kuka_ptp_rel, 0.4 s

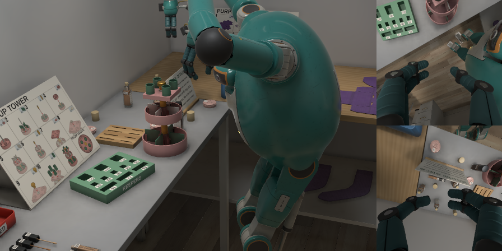R joints 96 100 -59 121 116 -100 -39, 341 -335 307, -1 0 -100, 5 100 0, 30, tips 0 -24 130, 12 23 131, -12 23 131. L joints 111 80 -51 138 -50 99 -53, 249 183 339, 2 -1 -100, -79 -61 -1, 42, tips 0 31 146, 12 -29 146, -12 -29 147. Torso joints 468. Base. Camera 293 1791 914, 0 -91 -42, -100 2 -4

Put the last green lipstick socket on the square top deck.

R: PTP_REL {A1 0.20, A2 0.14, A3 0.17, A4 0.15, A5 0.15, A6 -0.11, A7 0.13}
R: GRIP(29.3)
L: PTP_REL {A1 1.50, A2 4.32, A3 0.51, A4 1.69, A5 2.72, A6 -0.26, A7 -1.80}
L: GRIP(42.4)
